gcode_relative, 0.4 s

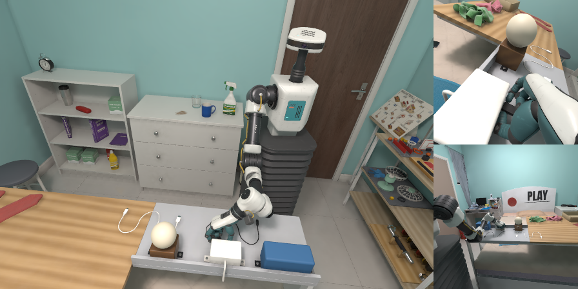R 566 -391 34, 30 -7 -95, -11 -99 3, 11, tips 20 28 107, 17 65 108, 6 45 62, -10 43 56, -22 42 51. Base. Camera 1108 -478 842, -84 8 -54, 6 100 6

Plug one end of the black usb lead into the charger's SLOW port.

G91 G1 X-21.2 Y2.8 Z-3.3 A2.2 B-0.2 C-1.0 S10.2
M100 (thumb) -2.2 1.4 -0.9
M100 (index) -0.1 -0.2 -1.3
M100 (middle) 0.0 -1.1 9.5
M100 (ring) 0.1 -2.5 8.2
M100 (little) 0.9 -2.5 6.3
